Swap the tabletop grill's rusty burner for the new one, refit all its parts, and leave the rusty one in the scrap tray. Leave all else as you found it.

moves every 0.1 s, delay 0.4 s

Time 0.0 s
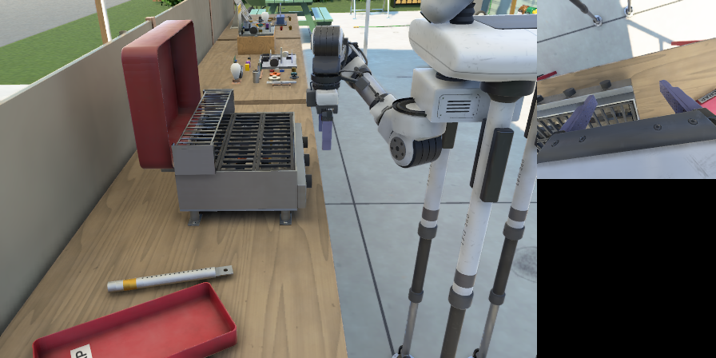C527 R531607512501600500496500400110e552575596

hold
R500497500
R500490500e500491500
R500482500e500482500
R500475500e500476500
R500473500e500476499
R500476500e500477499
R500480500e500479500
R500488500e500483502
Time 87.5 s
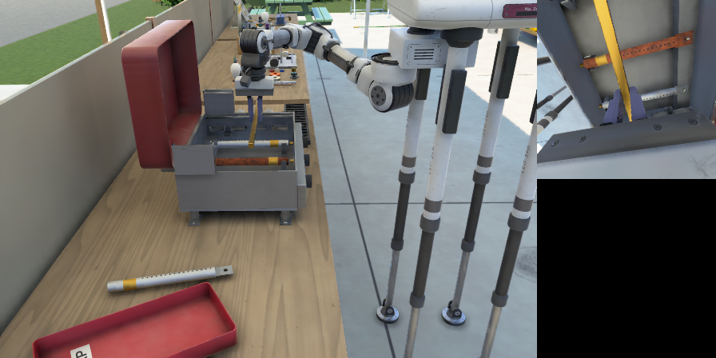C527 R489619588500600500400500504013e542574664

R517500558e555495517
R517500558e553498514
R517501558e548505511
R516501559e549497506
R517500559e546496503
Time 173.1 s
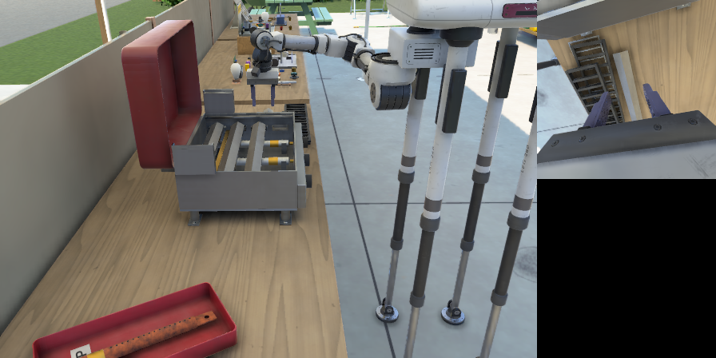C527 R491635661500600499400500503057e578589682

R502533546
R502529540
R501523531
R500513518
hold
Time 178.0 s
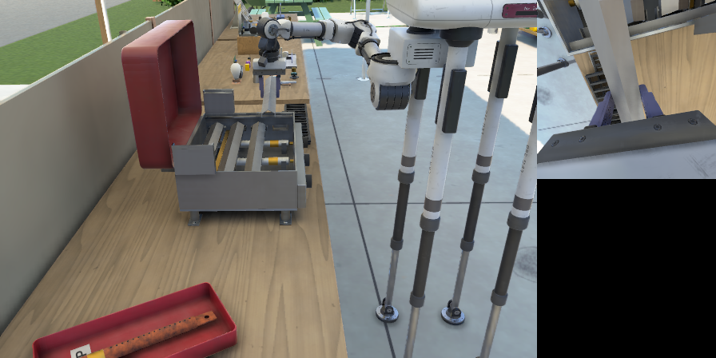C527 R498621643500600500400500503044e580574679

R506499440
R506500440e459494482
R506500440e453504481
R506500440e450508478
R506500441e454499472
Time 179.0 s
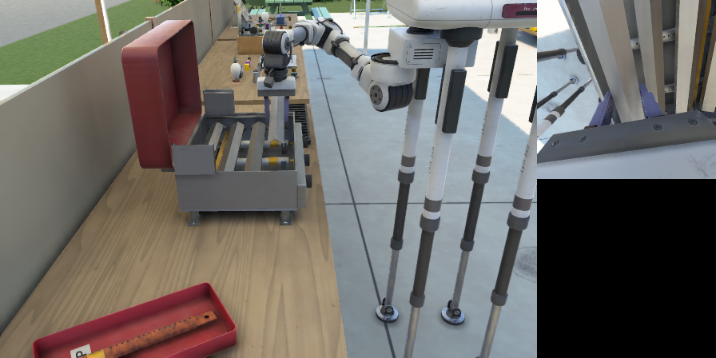C527 R503621583500600501400500503044e544569664

hold
hold
hold
R499510500
R499520500
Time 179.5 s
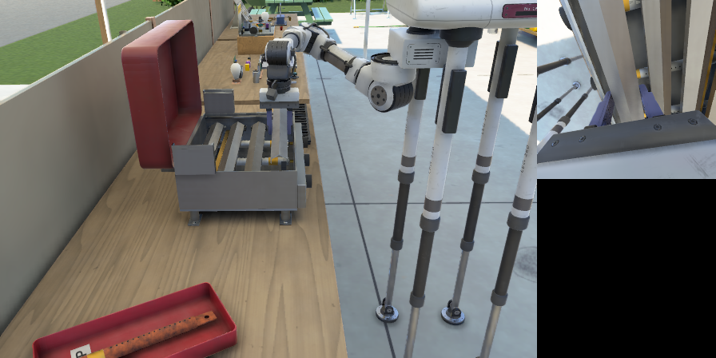C527 R505625569500600500400500503044e531572655

R499527500
R499526500
R500521500
R500515500
R500510500
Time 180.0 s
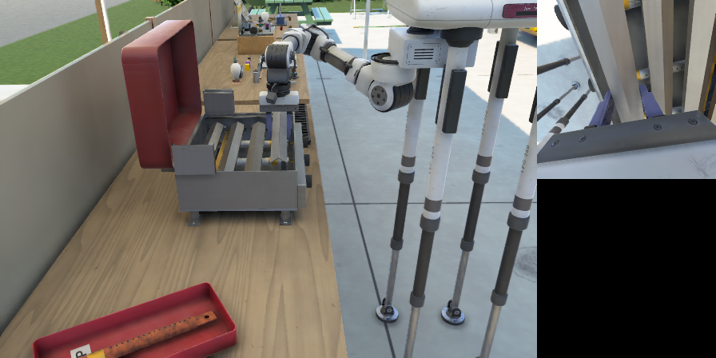C527 R504629569500600500400500503044e531573655

R500507500
R500504500499500500500
hold
hold
R500501500500500500510
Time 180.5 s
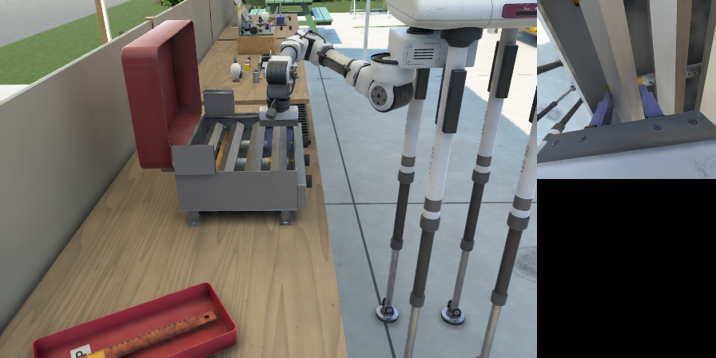C527 R504639569500600501400500503044e529577656

R500501500500500500505
hold
hold
hold
hold
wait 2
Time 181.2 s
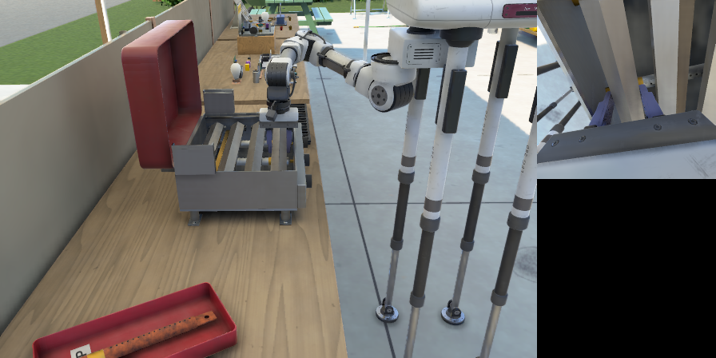C527 R504640569500600500400500503053e529578656

R500485500
R501470501500501500500
R502462508500505500500
R503465518500510500500
R504473533500514500500
R507482546500517500534
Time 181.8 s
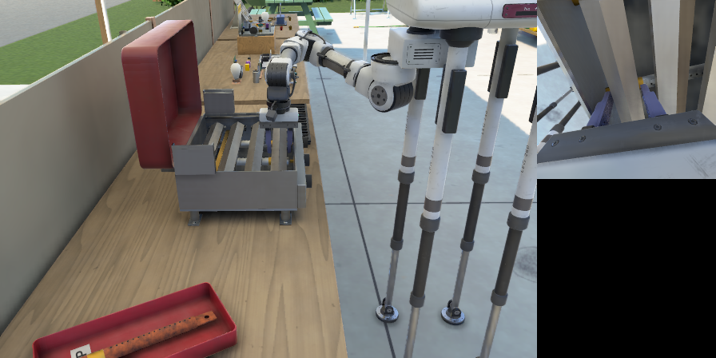C527 R504636569500600500400500503049e530575656

R509492555500518500500
R509497557500518500500
R508500558500518500500
R508500558501519499500
R509500558501519499500
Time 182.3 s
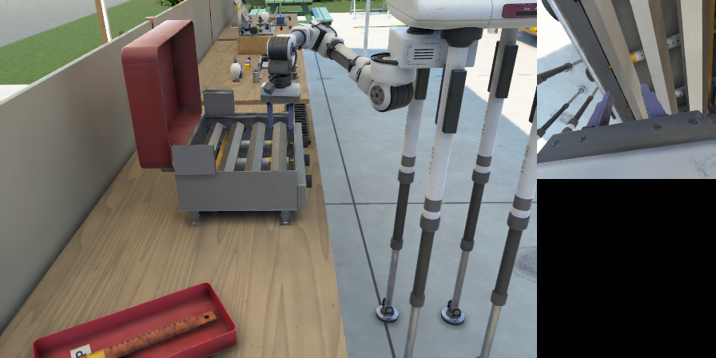C527 R507623584500600500403500524049e548572667

R509500557501518500500
R508503557500518500500
R508506557500518500500
R508510557500518500500
R508513556501518500500
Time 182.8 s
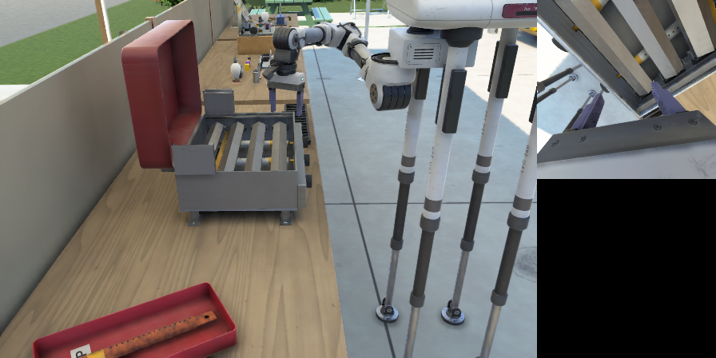C527 R511622609500600500414500551083e570576677

R508518554501518500500
R508522553501518500500
R508525552500518500500
R508525552500519500500
R508525551500519500500
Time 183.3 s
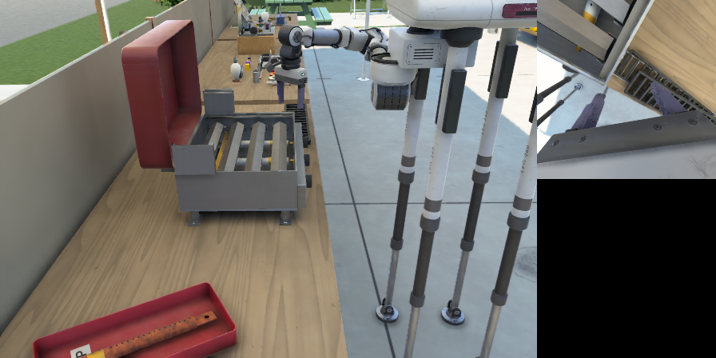C527 R516626638500600499434500575083e594582681

R507526551501518500500
R507526551501518500500
R507526551500518500500
R508525551500518500500
R508525550500518500500
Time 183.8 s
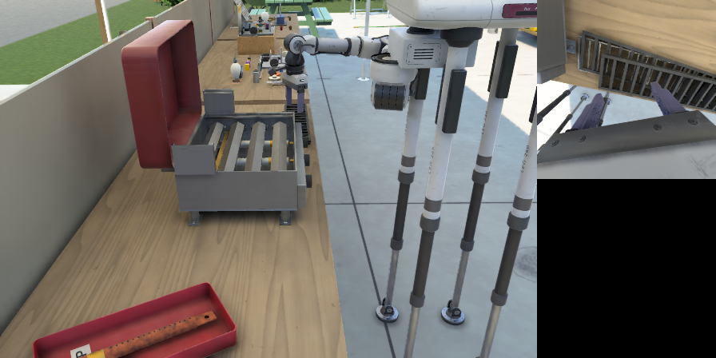C527 R520639666500600499465501594083e610591681

R507521543501516500500
R505517534501512500500
R502509519501506500500
hold
hold
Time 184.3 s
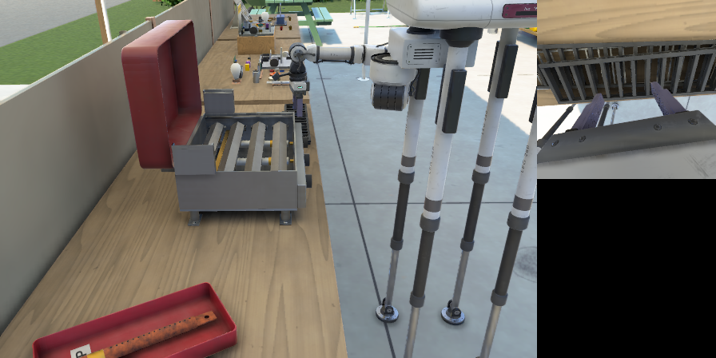C527 R524651689500600499492501600083e614596680

hold
hold
R501511500
R502522500
R502524500
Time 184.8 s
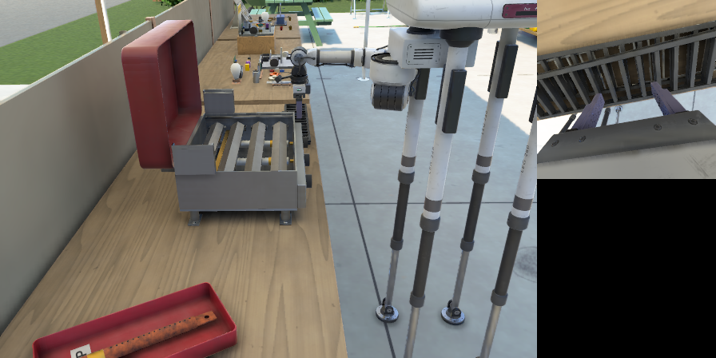C527 R526656698500600500503500600083e614598680

R500516500
R500508500
hold
hold
R500500500500500500460
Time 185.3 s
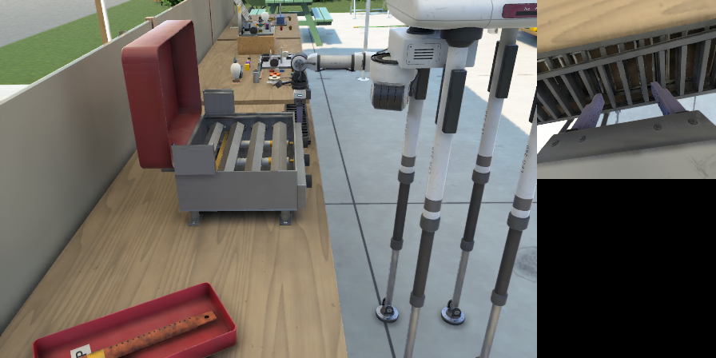C527 R526662698500600500503500600083e615601680

R500500500500500500460
R500500500500500500460
hold
R500499500500500500460
R500499500500500500490
R500499500500500500490
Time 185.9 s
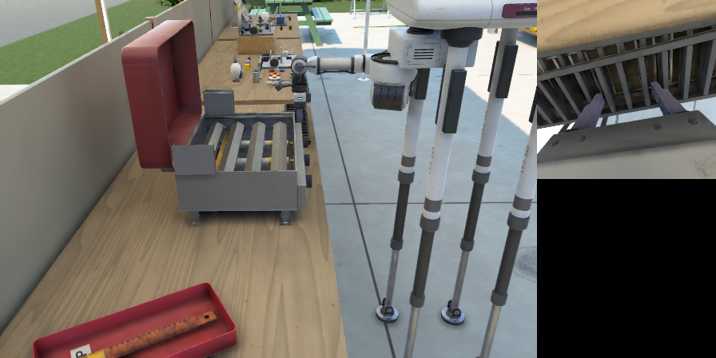C527 R526664698500600500503500600080e615602680

R500499500500500500490
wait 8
R500487500
R500474500
R500455500e501480499
R500438500e499476499
R499432499e499471498
R498433496e499468497
R497441487e496472497
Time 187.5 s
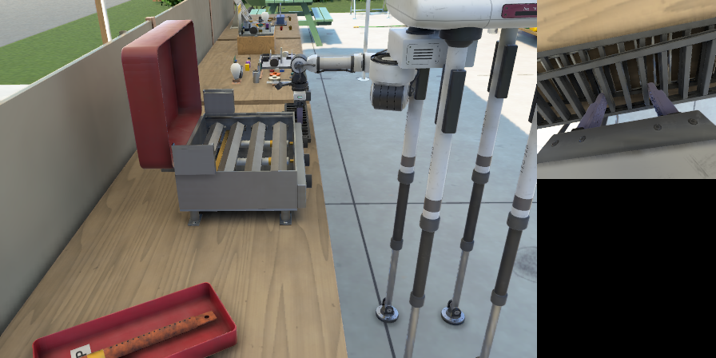C527 R526659698501600499503501600070e615599680

R494446478e497464494
R490459465501500501500e496460492
R488470456e495467493
R486483448500500501500e491482497
R484491445e487488499
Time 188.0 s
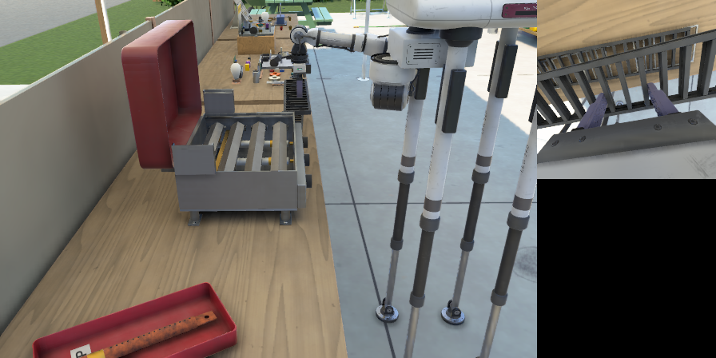C527 R526633697501600499504501600070e613588679

R484495443e482492501
R484496442e476497503
R484496442
R484497442499500501500
R484496443
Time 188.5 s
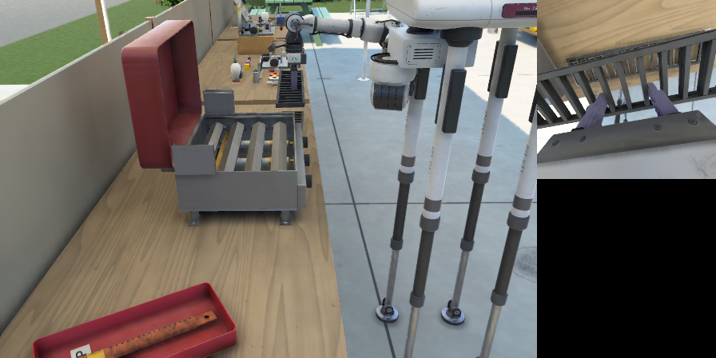C527 R518621672501600500505500600070e607574677

R484495443
R484495443e460491496
R484496442e455497496
R483496442e449505496
R483496443e446508493
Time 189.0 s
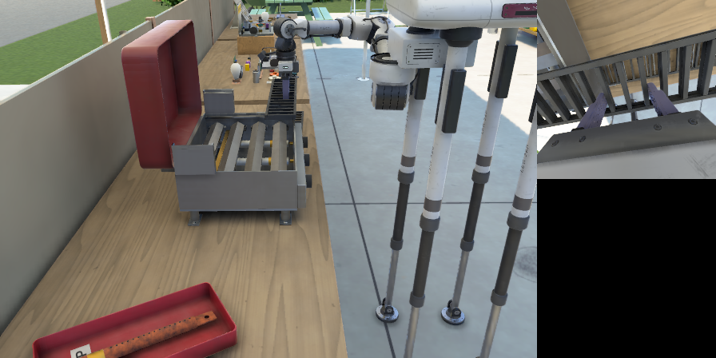C527 R511621646501600500507500600070e595571678

R483496443
R484496443e446503483
R484495442e444506480
R484495442
R484496443
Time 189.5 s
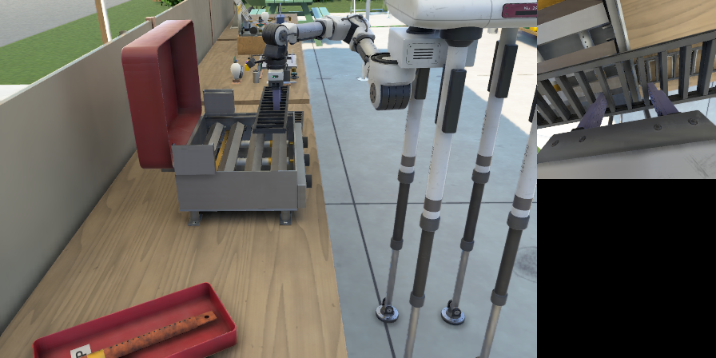C527 R502622618501600501506499600070e572569676

R484495444e452501467
R483496446e451511466
R482499451
R482503466
R483505482
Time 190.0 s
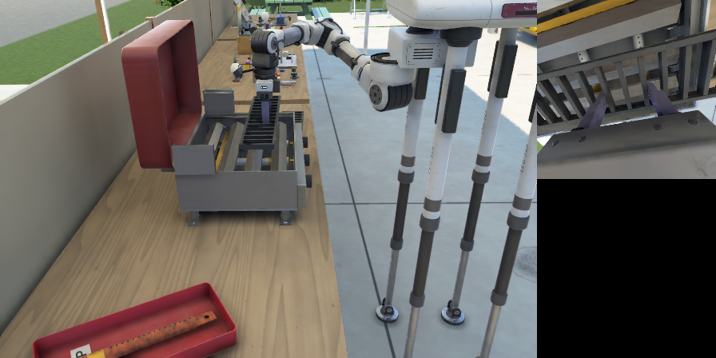C527 R494622590501600501506499600070e544569664

R489502495
hold
R500495501
hold
hold
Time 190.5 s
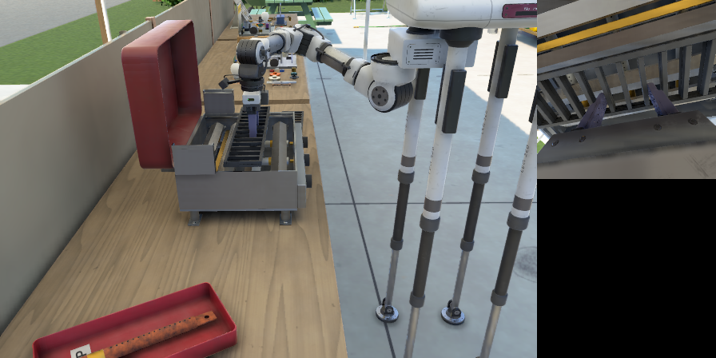C527 R484625569501600501505499600070e525573649

hold
hold
R487498502500499501500
R473502503500498501500
R462503503
R461501501
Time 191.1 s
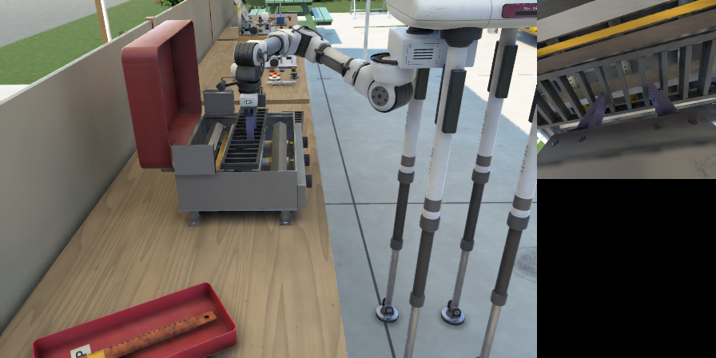C527 R484626569501600500505500600070e525573650

R461499501
R463500501
R468505502
R475505501
R483506500499500501500
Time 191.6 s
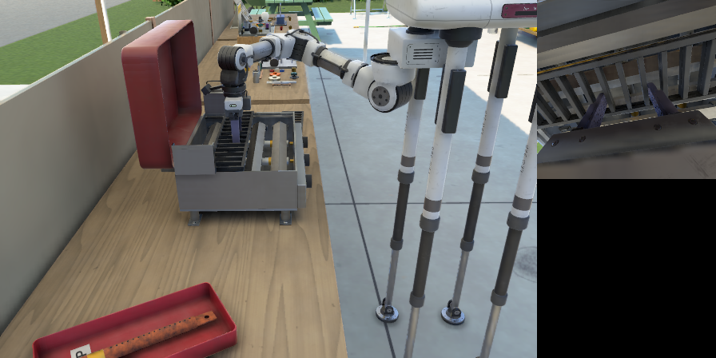C527 R471628570501600501503499600070e521575646

R488507500
hold
R497507501
hold
hold
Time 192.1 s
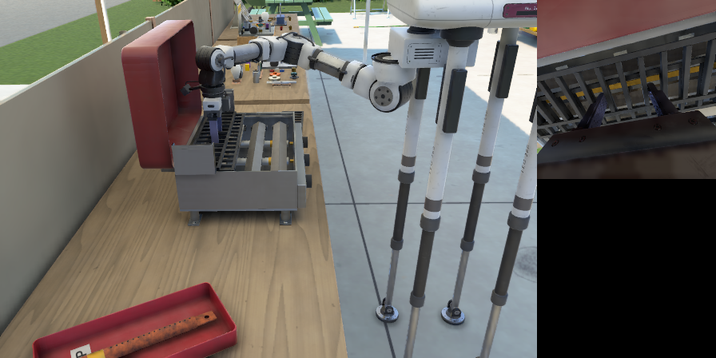C527 R457628571500600501504499600070e516577639

R499503500
R500501500499500500513
R501500500
hold
hold
hold
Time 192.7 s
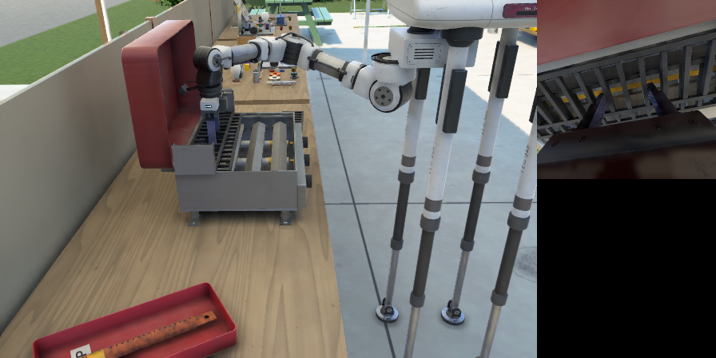C527 R456628571500600501504499600070e515577638

hold
hold
R500503500
R500505500500500500460
R500505500500500500460
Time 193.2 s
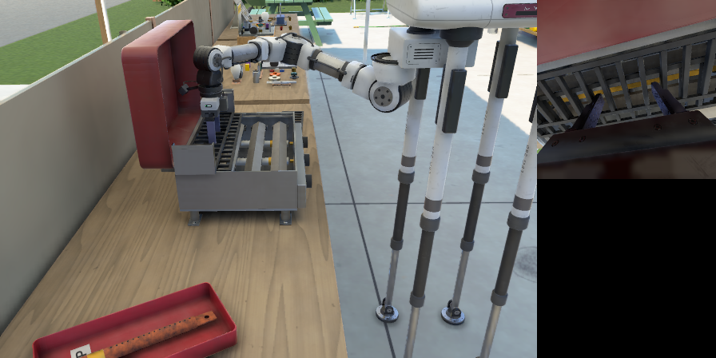C527 R456628571500600500504500600083e516577639

R500502500500500500460
hold
hold
R500500500500500500460
R500500500500500500490
R500500500500500500490
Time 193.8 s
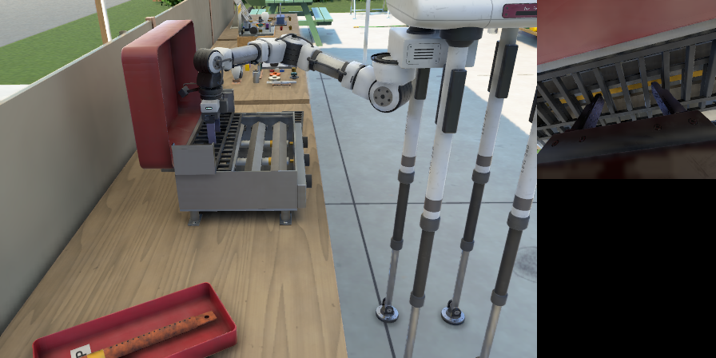C527 R456630571500600500504500600082e515578639

R500500500500500500490
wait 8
R504499500
R510498500
R518498499
R524498498
R527497498
R527498498
R525498499
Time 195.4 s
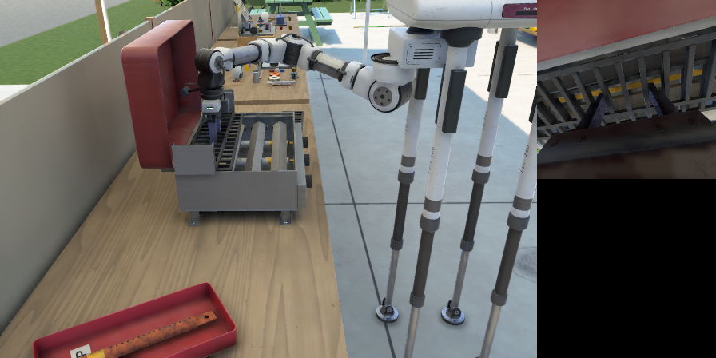C527 R457630571500600500504500600070e516577640

R520498499500499500500
R512498499
hold
hold
hold
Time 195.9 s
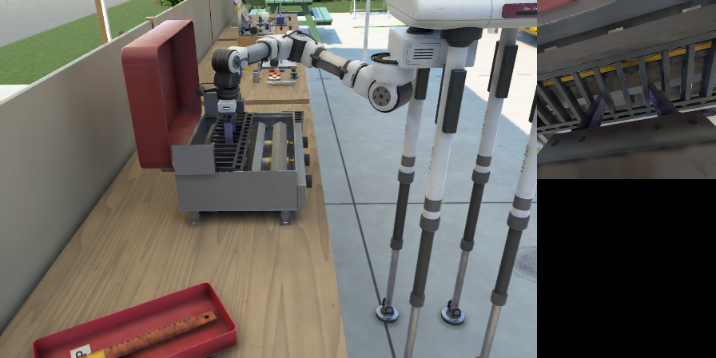C527 R470630570500600500504500600070e521575646

R501497500
R502496500
R505496500
R509496500500501500500
R511496501
R510497501
R506498501
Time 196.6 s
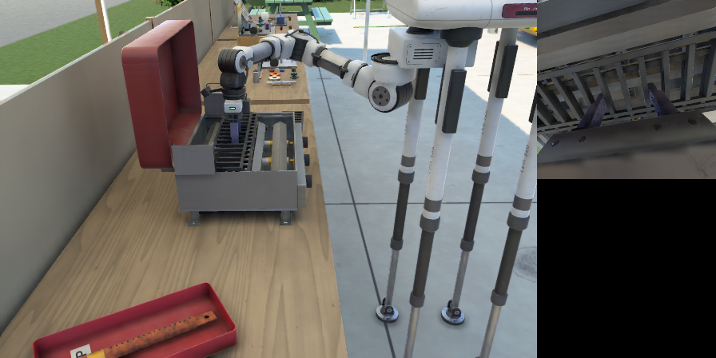C527 R472630570500600500503500600070e521575646

R503500500
hold
hold
R500501500500500500513
hold
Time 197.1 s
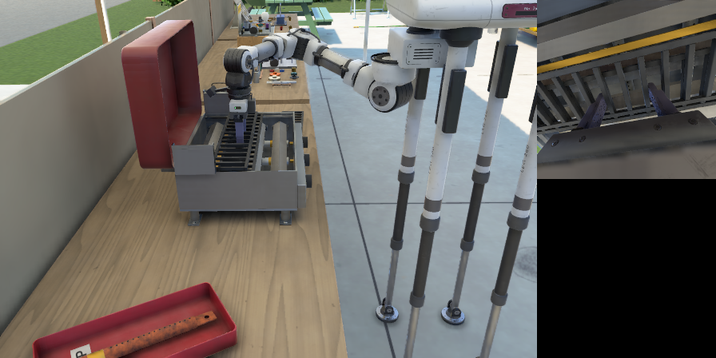C527 R476630570500600500504500600070e523575648

hold
hold
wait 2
R500497500e499503500
R499493500
R499493500500500500460
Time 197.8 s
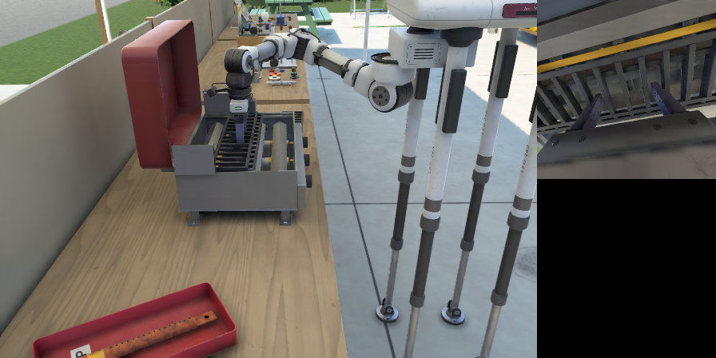C527 R476630570500600500504500600083e523575648

R499495500500500500460
R500499500500500500460
R500500500500500500460
R500500500500500500490
R500500500500500500490
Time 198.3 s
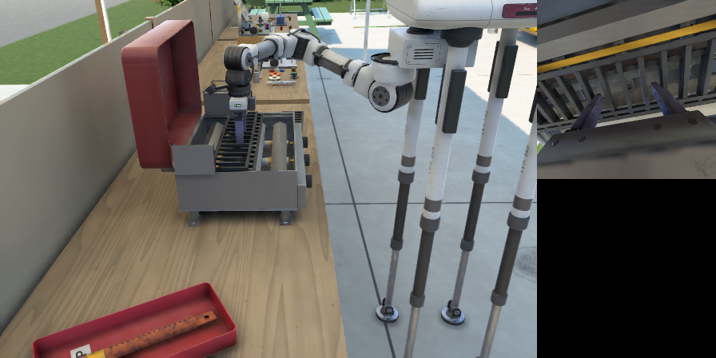C527 R476628570500600500504500600083e523575648

R500500500500500500490
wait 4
R497498500
R493496500
R484496500
R476496500
R471496501
R470497501
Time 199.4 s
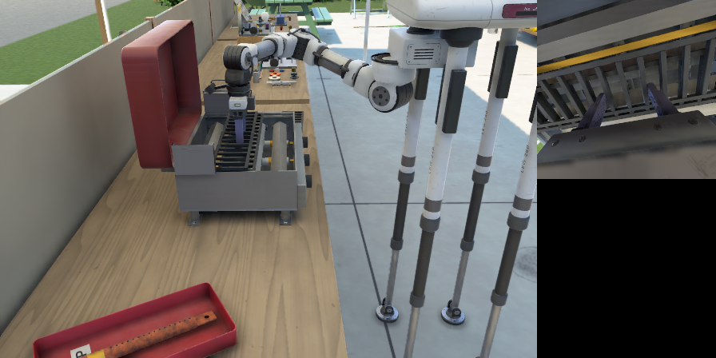C527 R475628570500600500504500600070e523575647

R473497501
R476497500
R482497500
R487498500
R493498500
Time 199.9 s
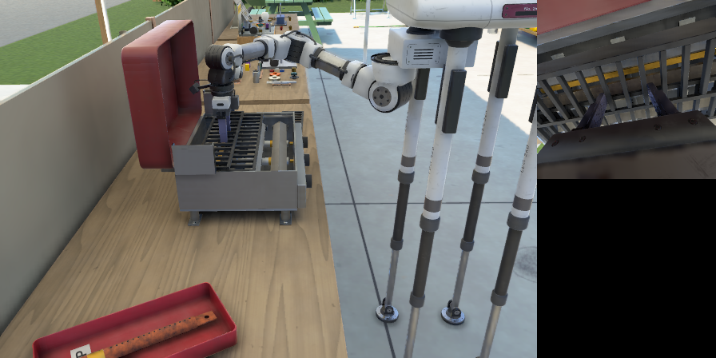C527 R461627570500600500504500600070e518576641

hold
hold
hold
R500497500
R499498500
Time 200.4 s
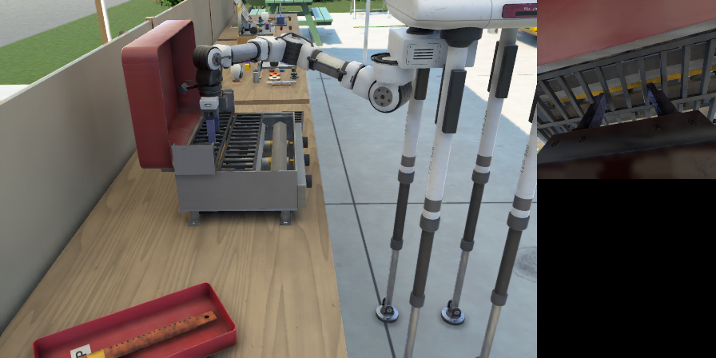C527 R456628570500600500504500600070e515577638

R499501500
R500503500
R501505500500500500500
R500504501
R500502501
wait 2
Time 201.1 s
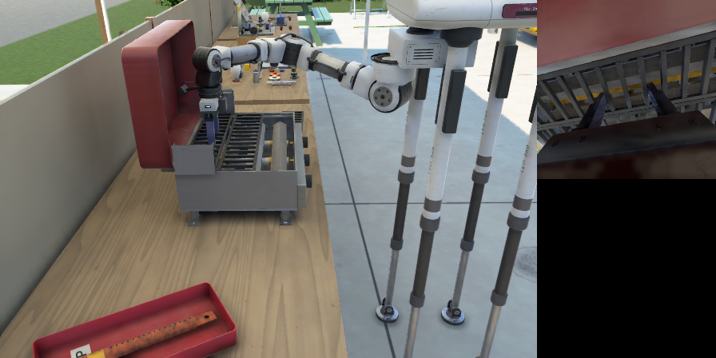C527 R455629570500600500504500600070e515577638

R500501500500500500513
hold
hold
hold
hold
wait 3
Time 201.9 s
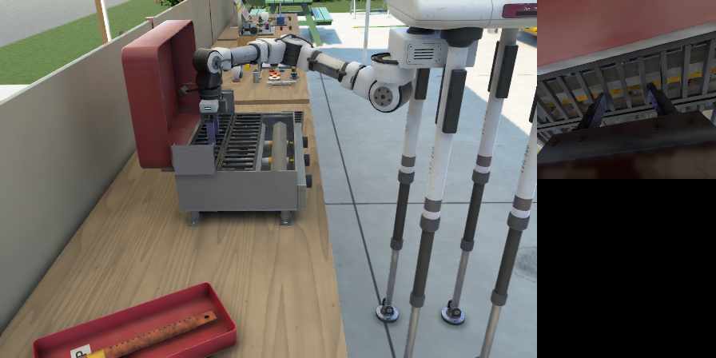C527 R455630571500600500504500600077e515578638

R502490503
R505481509
R511479523
R518486537
R523493547500501500500
R525497551
R525499552
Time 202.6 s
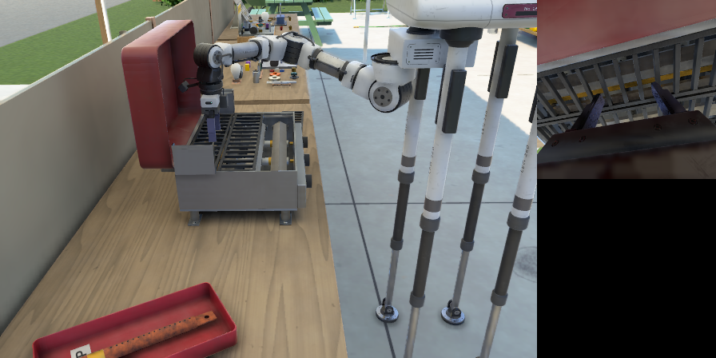C527 R456625573500600500504500600083e516576639

R525500552
R525500552500501499500
R525501552e541507532
R525501552500501500500e541509529
R525501552
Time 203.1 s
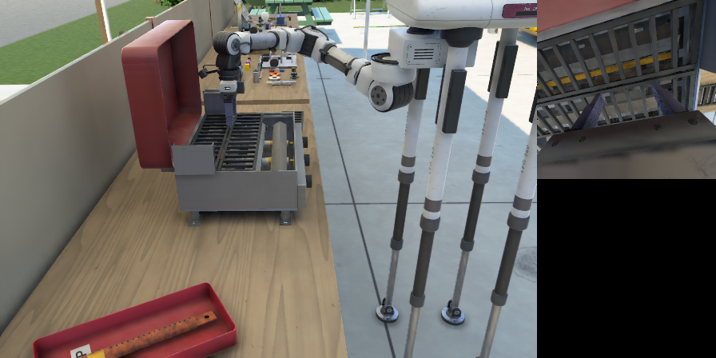C527 R468623597499600500505500600083e532574657

R526500552
R526502552501501499500
R525506552
R524510551
R524515550500501500500
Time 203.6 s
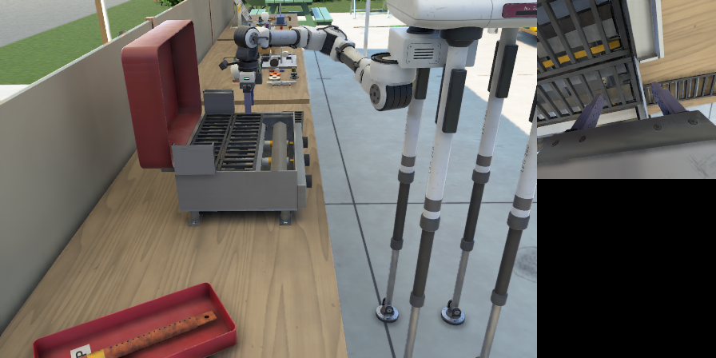C527 R483623625499600499506501600083e558578675

R523520548
R522526547
R521529545
R521531544500501500500
R521531544
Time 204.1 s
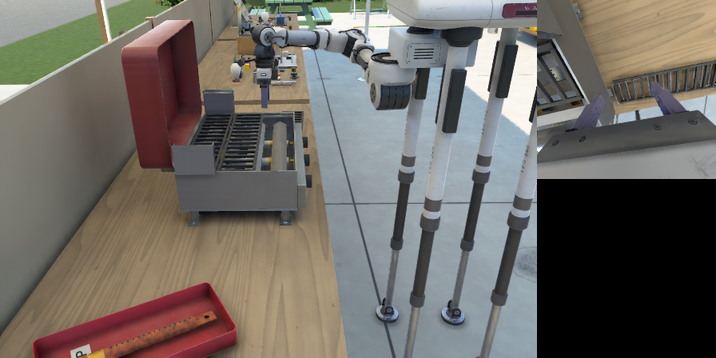C527 R496629650500600500507500600083e580585682

R522532544501501500500
R521532543
R521532543
R520531542500501499500
R518526536
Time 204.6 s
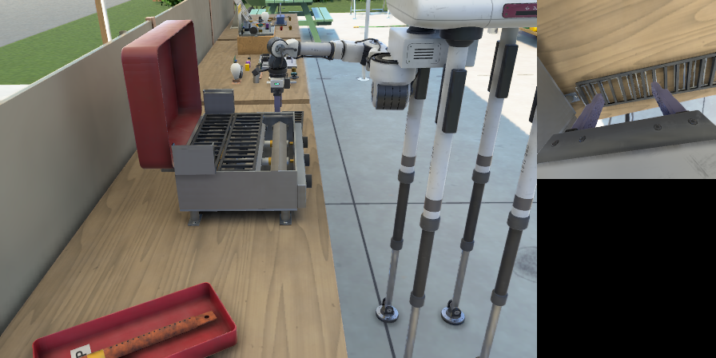C527 R505642670500600499508501600083e594593683

R514520528e513513499
R508511516
R503505507
R500500501
hold
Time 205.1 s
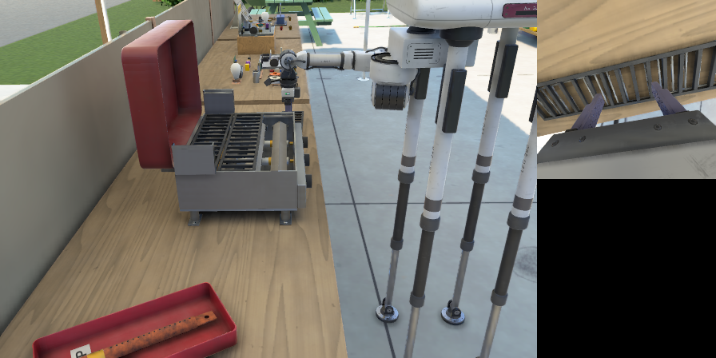C527 R516657690500600499509501600083e605601682

hold
hold
R499501487
R498504476
R498513477
R499520488
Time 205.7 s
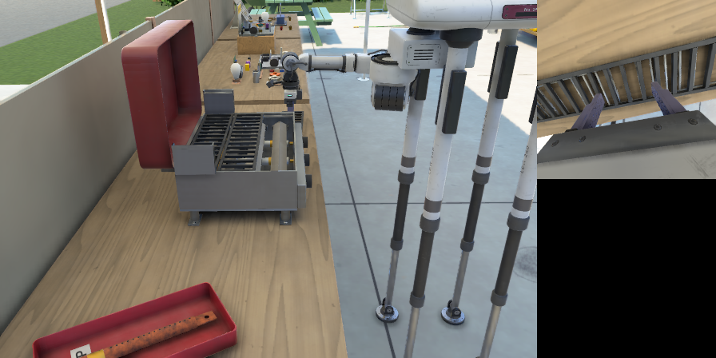C527 R517659693500600500509500600083e607603682

R500521496
R500515498
R500508499
hold
hold
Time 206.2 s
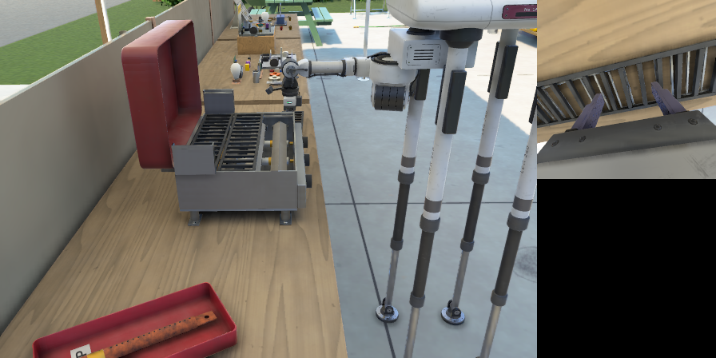C527 R516666685500600500509500600083e607606682

R500500500500500501460
R500500500500500501460
R500500500500500500460
R500499500500500500460
R500500500500500500490
R500499500500500500490
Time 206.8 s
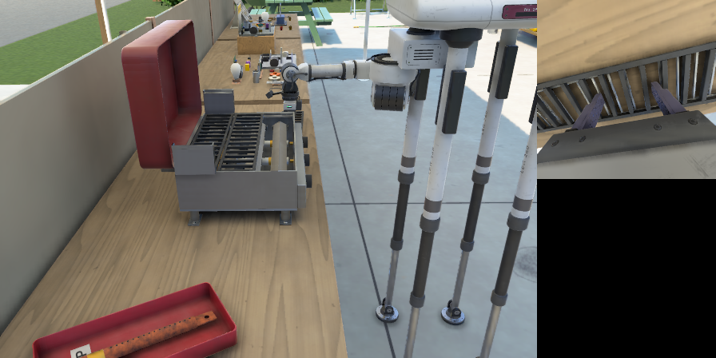C527 R516668685500600500509500600082e608607682

R500499500500500500490
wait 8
R501488502
R502476505
R504459510
R506447513
R507441516e502475499
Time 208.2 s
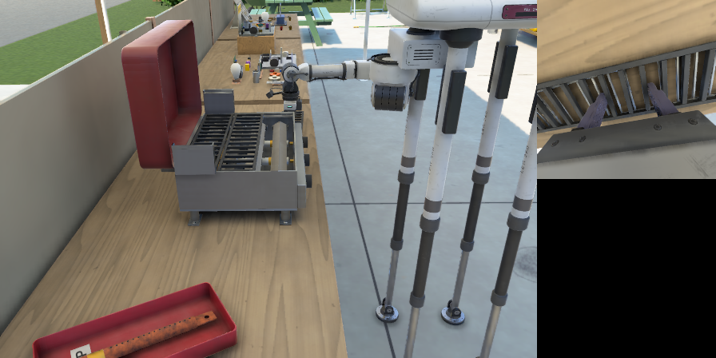C527 R517667685500600500509500600070e608607682

R507441515501499500500e503474498
R506443511e502470497
R505445505e502458494
R503451493e501460493
R501460480501499500500e501468493
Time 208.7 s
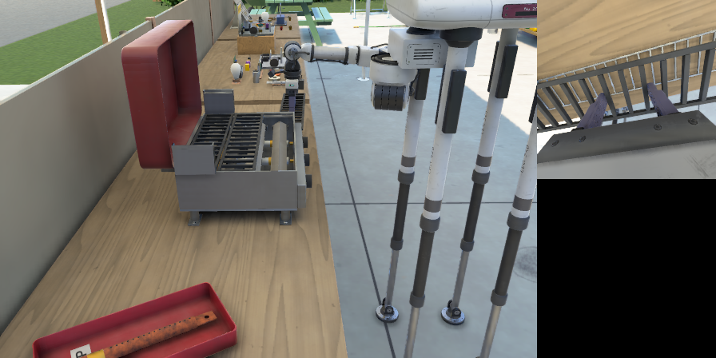C527 R519646690500600499509501600070e609598682

R497473464
R495483453500499500500
R493492445
R492496443499498500500
R492499442
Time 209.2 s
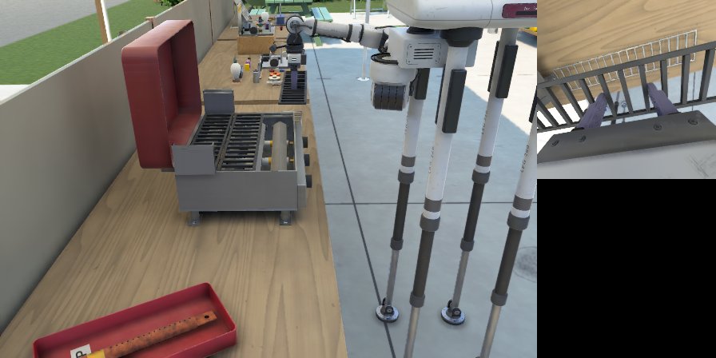C527 R520623688500600500508500600070e610581679

R492499442
R492498442500499500500
R492498442e472496502
R492498442e467497501
R491499442e465493499
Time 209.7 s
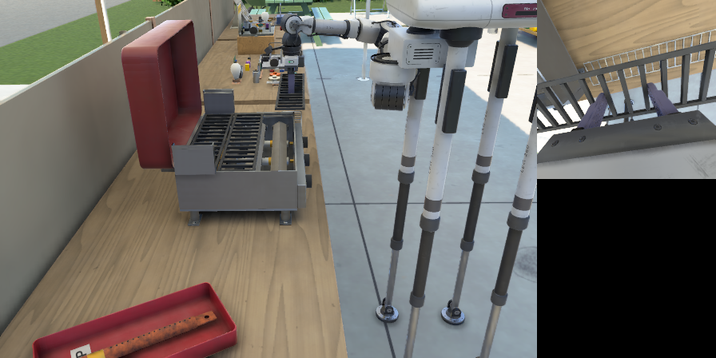C527 R516620660500600500507500600070e605576678

R491499442
R492498442
R492498442e455492492
R491498442e447502492
R491498442e442507489
